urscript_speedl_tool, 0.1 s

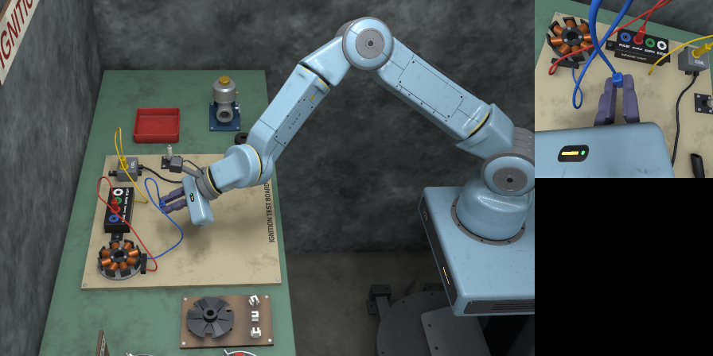R -170 904 873, -86 50 -7, -28 -35 90, 10. Camera 977, 3 69 73, 100 -4 0

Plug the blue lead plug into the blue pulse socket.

speedl(in_tool([0.038, 0.025, 0.111, -0.09, 0.25, 1.19]), a=5)
rq_move(255)
